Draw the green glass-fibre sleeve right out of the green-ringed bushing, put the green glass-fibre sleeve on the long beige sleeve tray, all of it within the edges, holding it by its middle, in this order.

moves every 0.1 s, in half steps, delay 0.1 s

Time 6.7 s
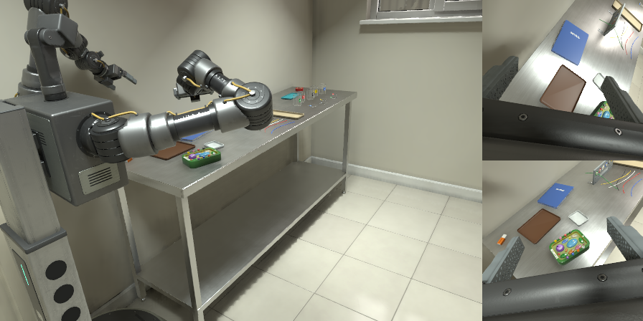C522 R453573590489540591599494515110e507562490 L364574662535561571593478472110e345486569

hold
B500500498
B500500493
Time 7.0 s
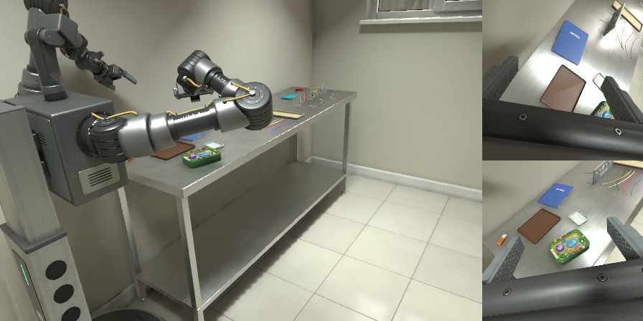C522 R453573590489540591599494515110e507562490 L364574662535561571593478472110e345486569

B500500486
B500500479
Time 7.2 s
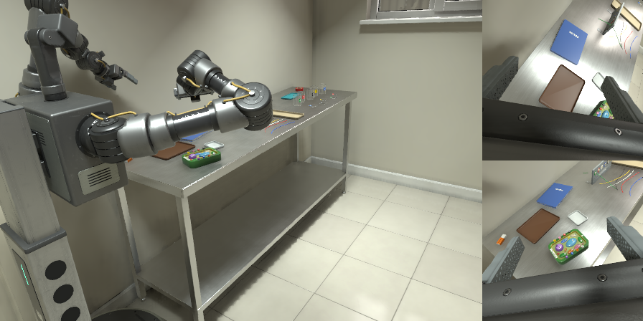C522 R454573589490540591599494514110e507562489 L366574662536561570593478471110e346486569

B500500473
B500500467
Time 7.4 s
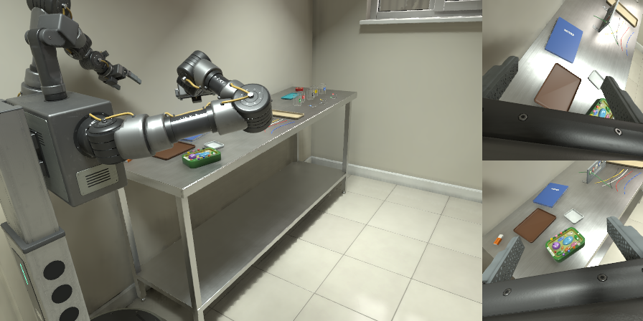C522 R457573585493540591599494511110e506562485 L371574661539561569592478468110e348486569

R500500497 L502500499 B500500460
B500500454
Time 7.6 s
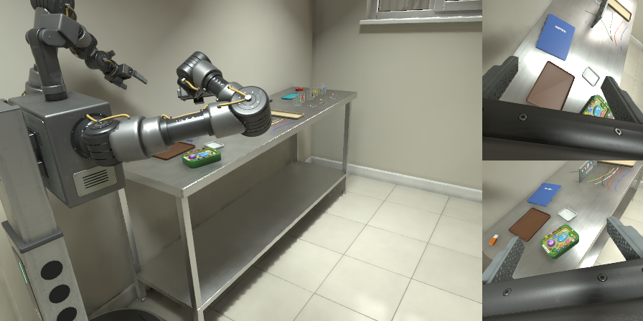C522 R461573579498540591600494505110e505562477 L379574660542561567590478463110e350486569

B500500448
L502498499 B500500442
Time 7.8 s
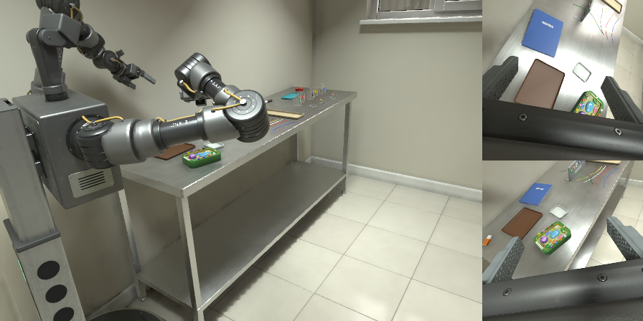C522 R465573571504540591600494498110e502562467 L390574658547561564587478457110e355487569

B500500437
B500500434
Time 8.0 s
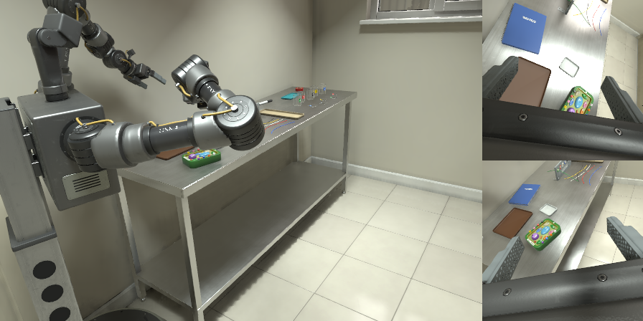C522 R471573561512540591599494489110e498562454 L404574654553561559583478449110e360487569

R502498499 L500500500 B500500429
R500498497 B500500426
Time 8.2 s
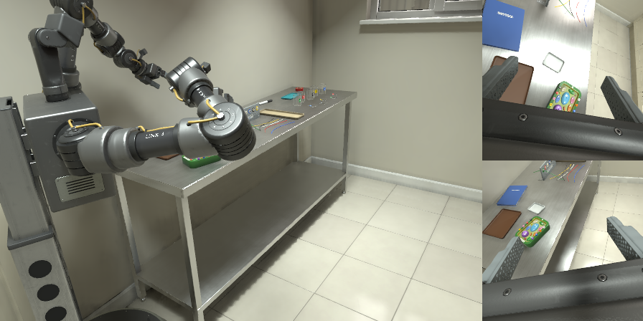C522 R476573548522540589598494479110e492562440 L419574648558561553578478441110e366487568

B500500423
L500500497 B500500421
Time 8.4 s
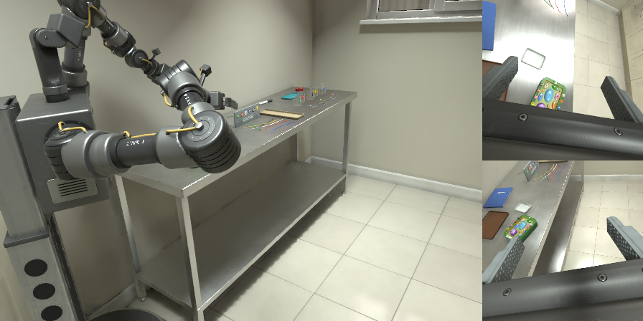C522 R480573534532540586595494468110e484562425 L434574639564561546570478432110e373487566

B500500419
B500500417
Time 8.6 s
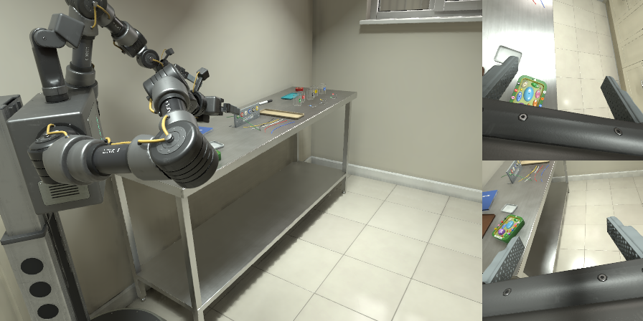C522 R482573518542540581590494457110e473562410 L450574628569561538562478425110e380487563

B500500414
B500500414
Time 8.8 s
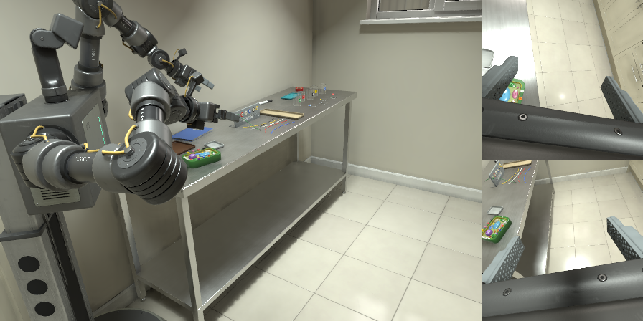C522 R482573502552540576584494446110e460562396 L464574615573561529552478417110e386487559

B500500414
B500500415
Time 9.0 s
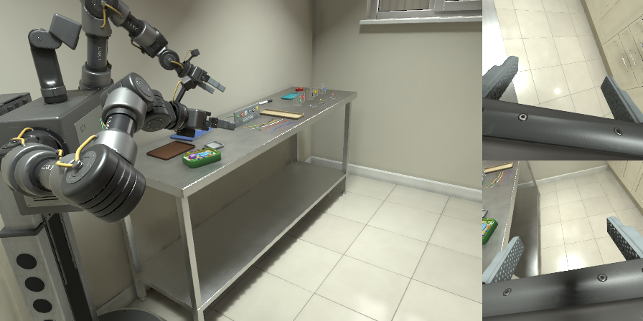C522 R480573485561540568576494436110e444562383 L477574600577561520541478411110e393487554

B500500417
B500500418
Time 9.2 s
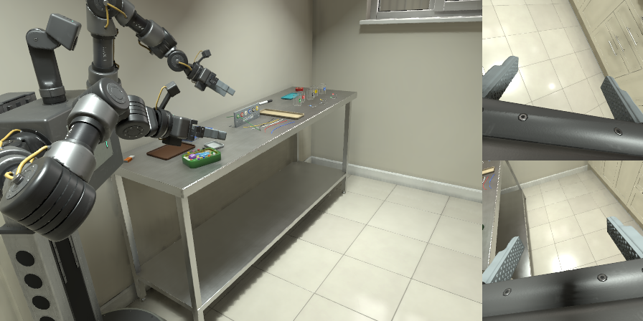C522 R476573469569540560567494426110e427562372 L488574583578561510529478407110e398487548

B500500419
B500500424
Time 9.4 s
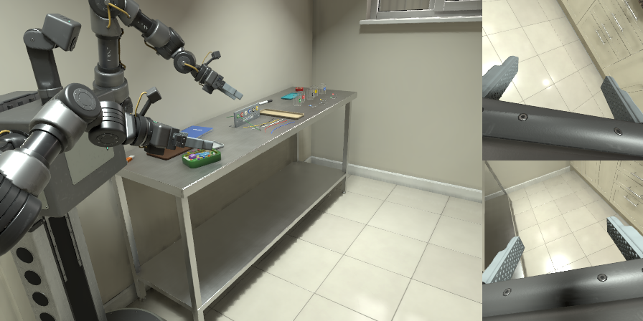C522 R471573455576540551558494419110e410562364 L496574566579561500517478404110e403487542

B500500426
B500500431
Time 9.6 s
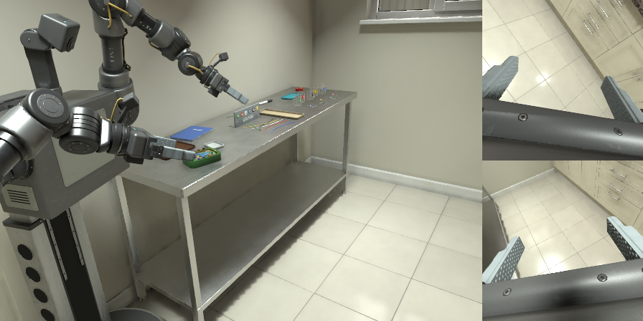C522 R464573441581540542548494413110e393562358 L502574549579561491506478403110e407487536

L500500503 B500500434
R501500502 B500500439
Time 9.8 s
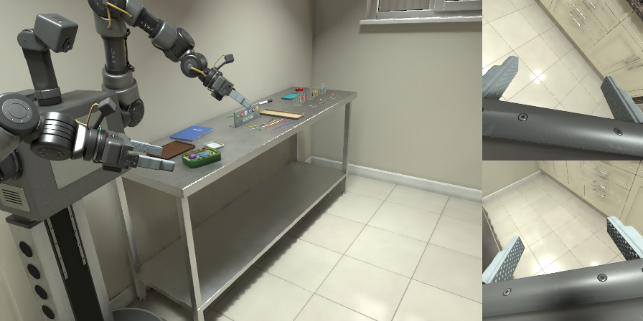C522 R456573430585540533539494408110e377562355 L505574534577561483496478403110e409487530

B500500445
B500500450
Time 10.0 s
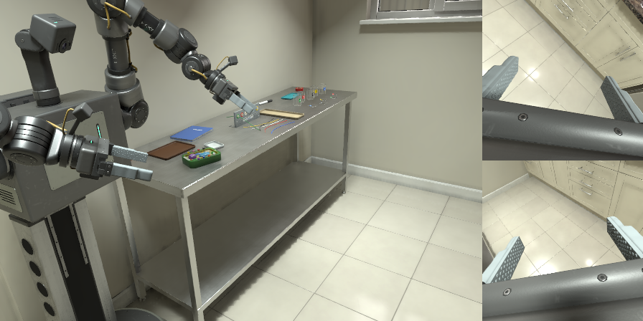C522 R449573421588540526531494405110e362562353 L507574520575561476488478403110e411487525

L500500503 B500500456
B500500462
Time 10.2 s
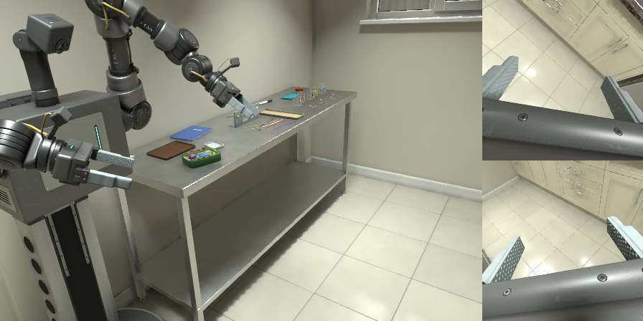C522 R442573414589540519524494403110e351562353 L507574509574561471481478404110e412487521

B500500469
R501500502 L501500502 B500500475
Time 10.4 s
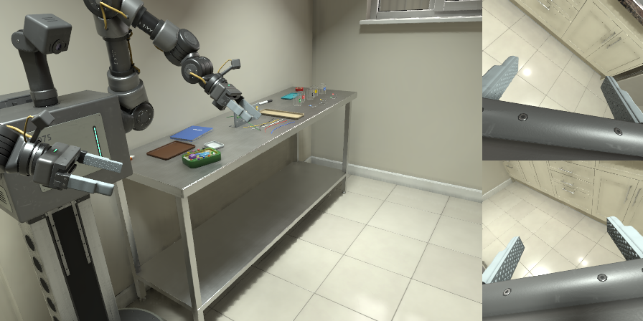C522 R437573410590540514518494402110e341562353 L507574501572561467475478406110e413487517

R502500503 B500500481
L502500503 B500500488
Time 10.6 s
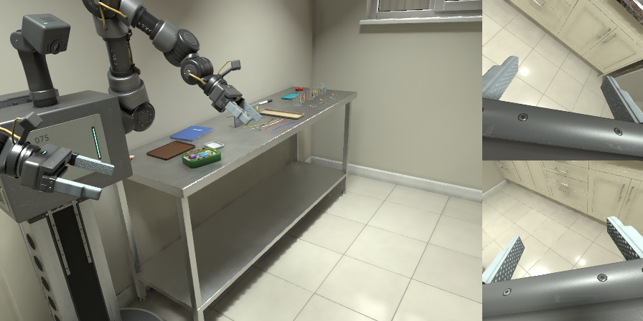C522 R434573407591540511515494401110e335562354 L507574495571561464472478407110e413487515

B500500495
B502500501
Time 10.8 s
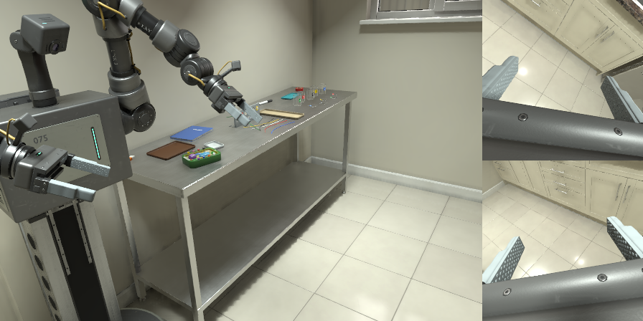C522 R432573406591540510513494401110e333562354 L507574493570561463471478407110e414487514

B506500506
B512500512
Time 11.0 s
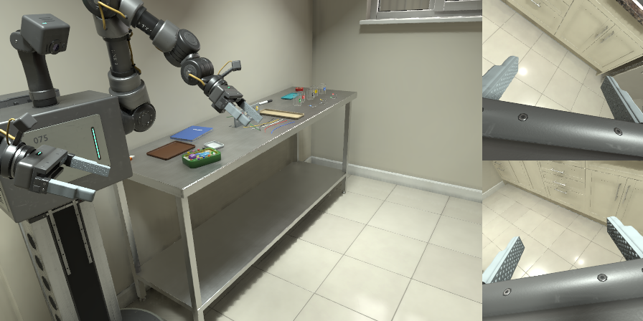C522 R433573406591540510514494401110e333562354 L507574494570561463471478407110e414487514

B517500517
B521500521
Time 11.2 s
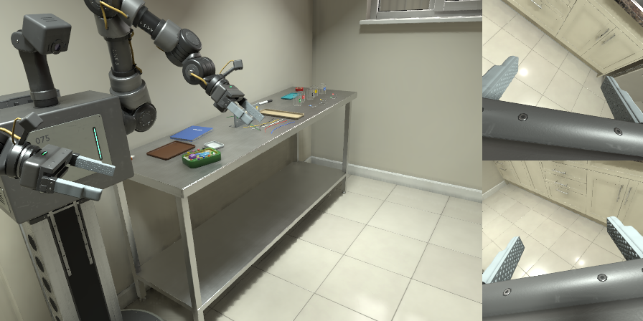C522 R437573406591540512515494401110e337562352 L509573495571561465473478406110e416487513

R504502499 L503502500 B526501525
B531501530
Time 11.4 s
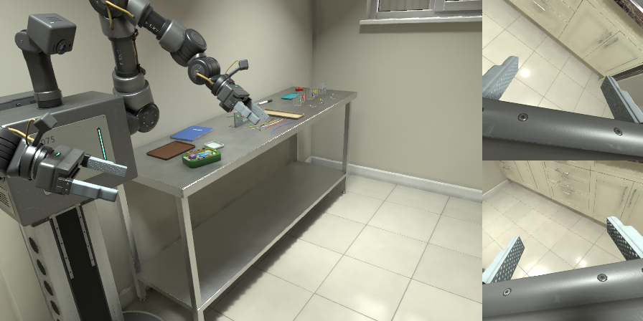C522 R444573405590540515519494402110e345562349 L514574496572561467476478406110e419487512

R504500502 B536501533
L503502500 B540501537
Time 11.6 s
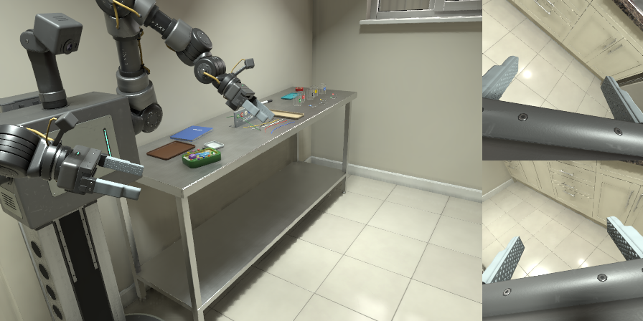C522 R454573405590540519523494403110e357562345 L519573500574561471480478405110e423486511

L504502499 B544502542
B548502546
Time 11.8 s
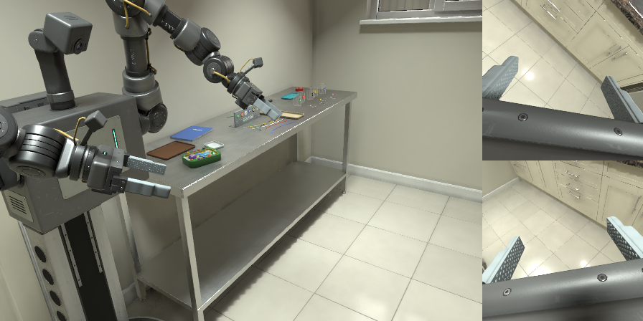C522 R467573405588540524529494404110e372562340 L526574504575561475486478404110e430486509

L502500503 B552502549
B556503551
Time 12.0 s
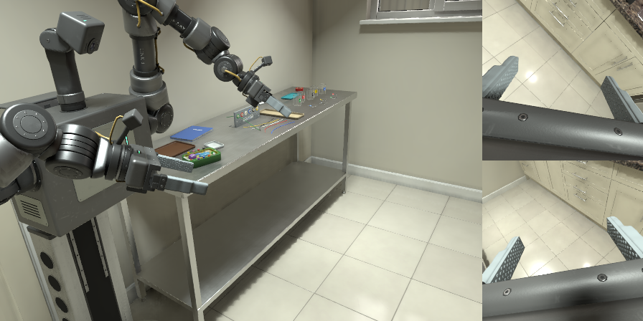C522 R482573407586540530536494407110e392562335 L534573509577561480493478403110e437486508

B559503556
B562503558
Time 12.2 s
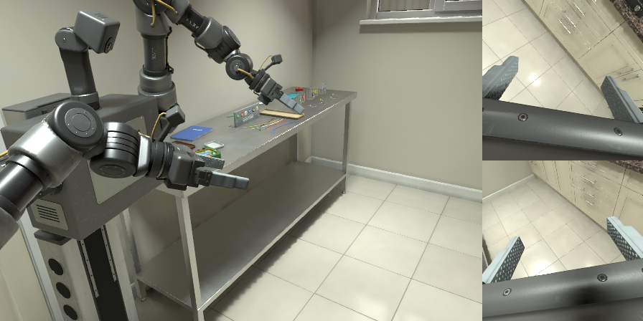C522 R500573410584540537543494410110e414562331 L543573517578561487501478403110e446486508

B564504559
B568504563
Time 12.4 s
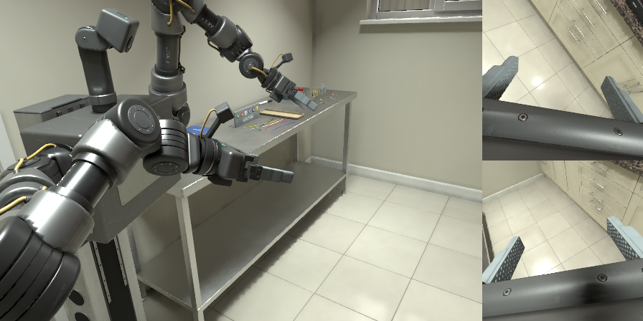C522 R518573415580540544551494414110e440562329 L552574525579561494509478403110e456486507

B570504565
B571504566
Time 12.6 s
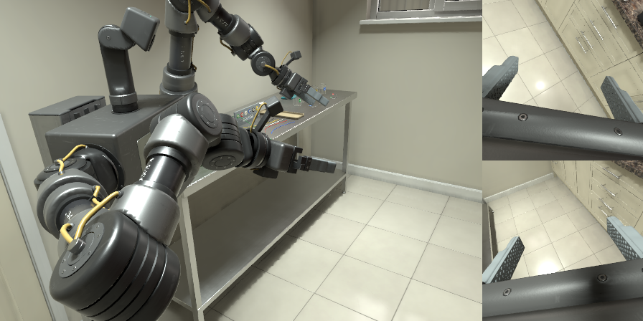C522 R538573422575540552559494419110e468562329 L561573535579561501519478404110e467486508

R502500503 B572505568
R498498504 B575505570
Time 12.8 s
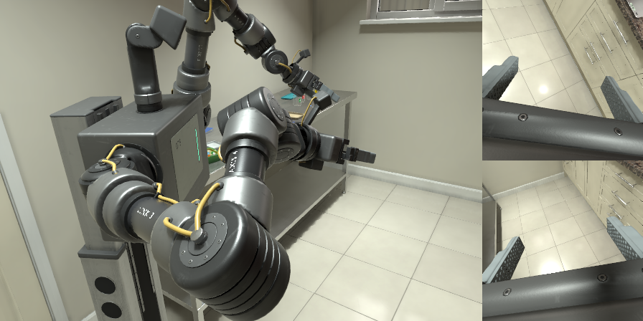C522 R558573432570540559567494426110e497562331 L570574546579561509528478407110e478486510

B575505569
L501502504 B574505569
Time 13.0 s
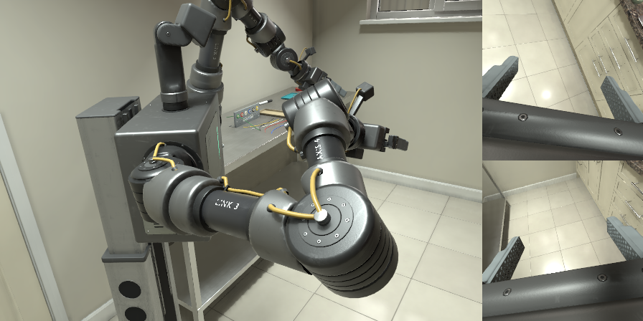C522 R578573444563540567574494433110e528562338 L577574559577561518538478410110e490486513

B576506571
B575505570
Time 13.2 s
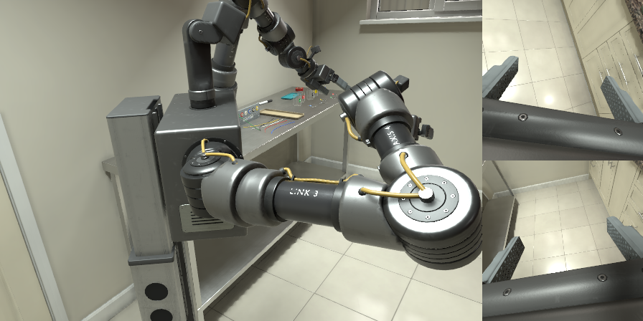C522 R596573459555540573581494442110e558562347 L583574572575561526548478415110e501486518

B576505569
B573505567
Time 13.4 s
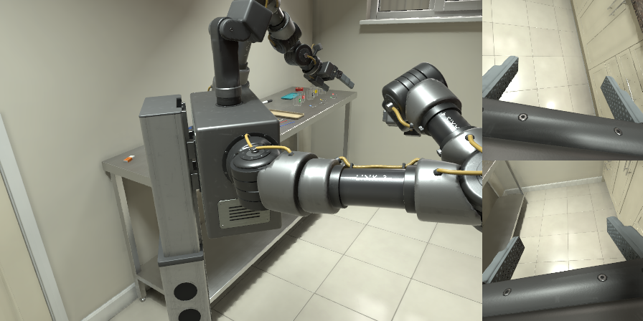C522 R613573475547540578587494451110e587562361 L587574587572561534556478420110e512486524

B573505568
B570505565
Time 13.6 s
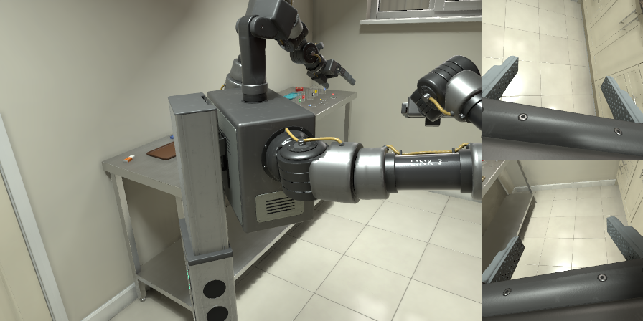C522 R628573493538540583592494460110e614562376 L591574601568561541565478427110e522486531

B570505565
B567505562
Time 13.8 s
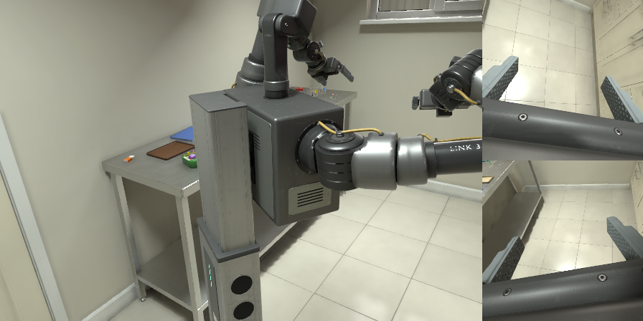C522 R639573511530540586595494470110e638562394 L591574615563561548572478434110e531486538

B565504559
B563504557
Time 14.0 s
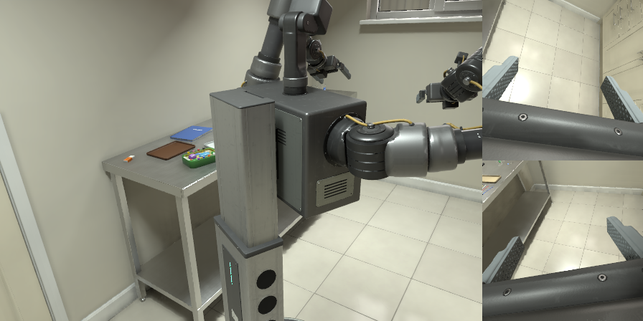C522 R649573529521540589598494479110e659562412 L591574628558561554578478441110e539486546

B559504554
B555504550
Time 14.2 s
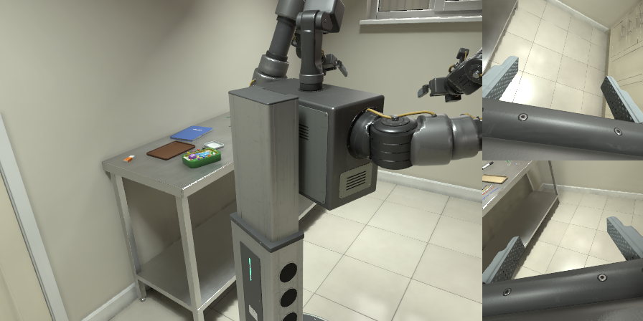C522 R657573547514540590599494488110e677562432 L591574640553561558583478448110e545486554

L496498498 B553503547
B548503542
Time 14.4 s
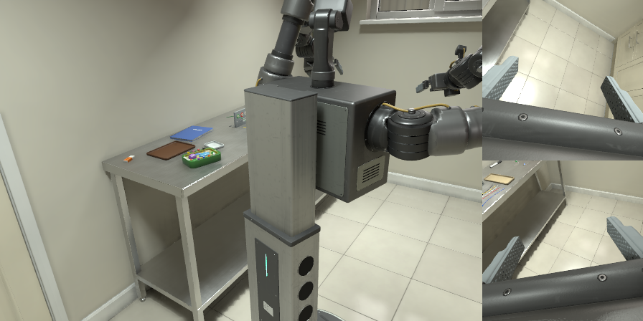C522 R661573563506540591600494496110e692562451 L588574651548561563586478455110e550486561

B544502539
B540502534
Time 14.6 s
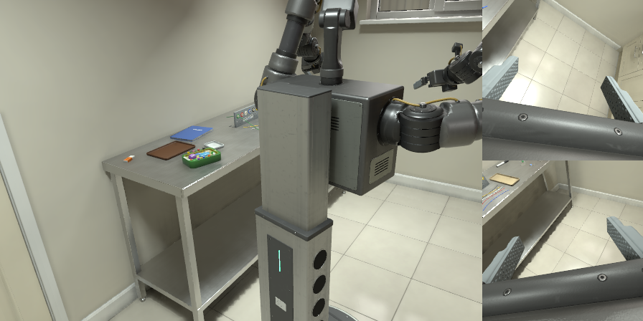C522 R665573578500541591600494503110e703562468 L586574660544561566589478461110e554486568

R498498497 B537502530
B532501526
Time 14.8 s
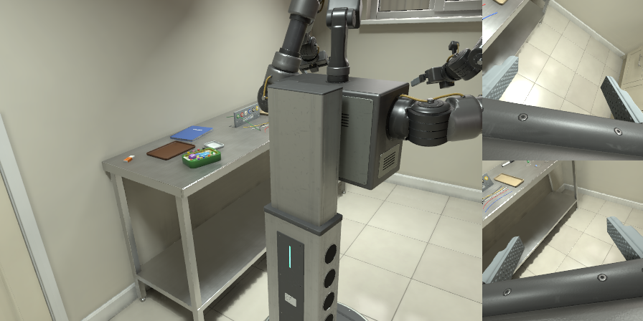C522 R667573589495540591599494508110e712562483 L583574667540561568591478466110e557486574

L500500500 B526501520
R499498496 B522501516
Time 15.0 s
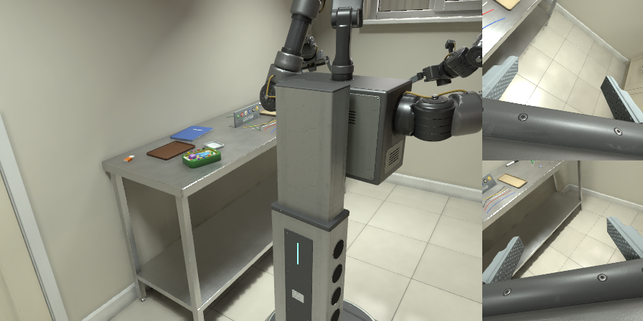C522 R668573599491541591599494512110e718562496 L581574674537561570593478470110e559486579

L499496496 B517501513
R499498496 B512501508
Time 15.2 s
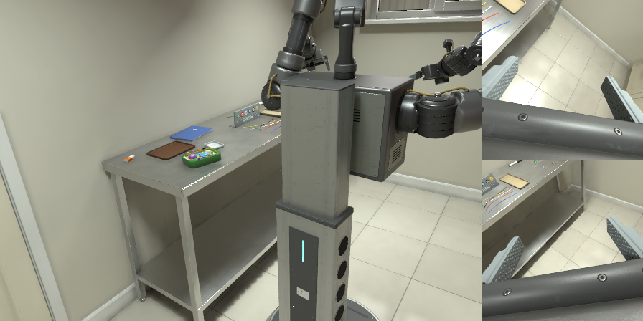C522 R669573605488541591599494515110e722562504 L580574677535561571594478473110e561486583

B507500504
B503500503
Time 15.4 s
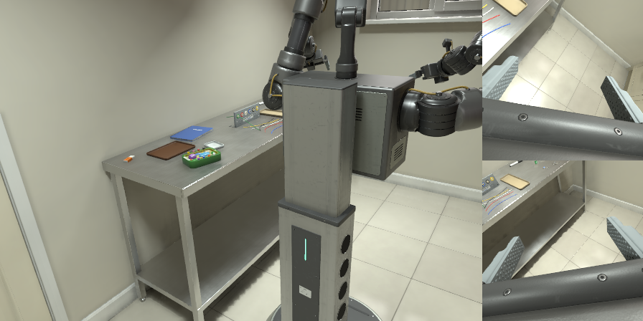C522 R670573607488541591599494516110e724562508 L580574679535561571594478473110e562486585

B503500507
B507501516
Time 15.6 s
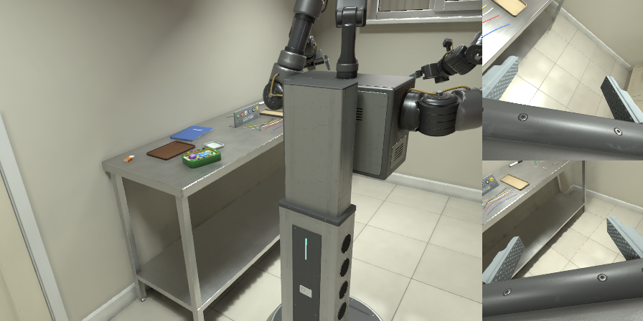C522 R670573608488540591599494516110e725562508 L581574679535561571594478473110e563487586

B512501525
B516501531
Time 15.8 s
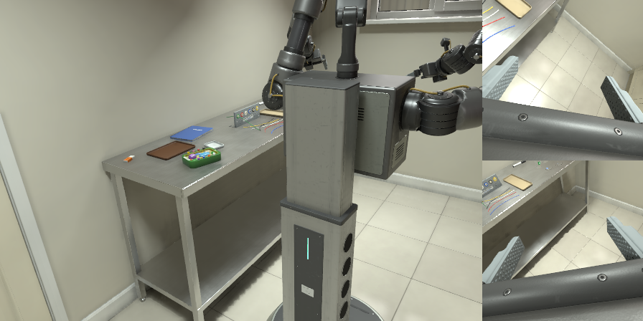C522 R668573611485540590598494519110e726562513 L576573680532561572595478476110e562487586

R500502507 L499504506 B521501537
B525501544
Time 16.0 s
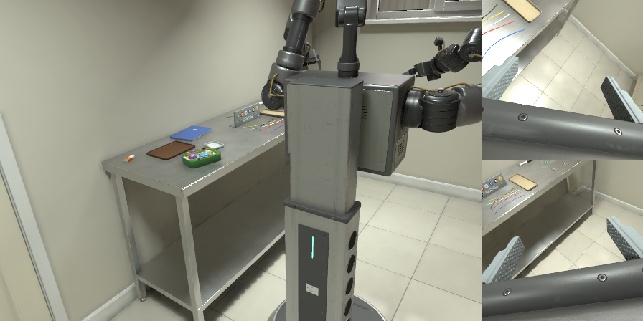C522 R666573621480540589597494525110e728562524 L570574684528561574596478482110e561487588

R498500501 B529502551
B531502556
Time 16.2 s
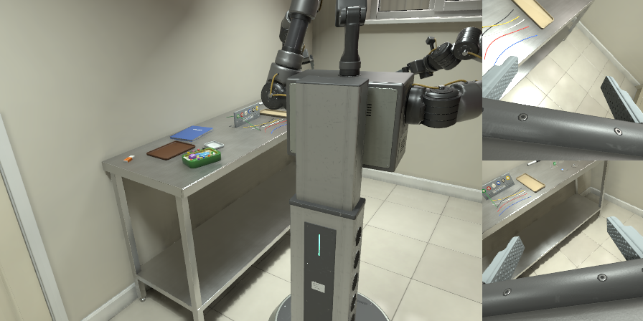C522 R662573632473540587594494532110e731562540 L561573688522561576597478489110e560486592

B535502562
R498500504 L498502504 B537502566
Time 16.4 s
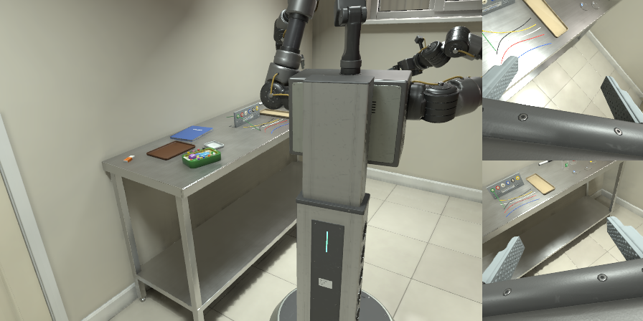C522 R655573646465540584591494541110e733562560 L550573692515561578597478499110e557486596

B540503572
B541503576
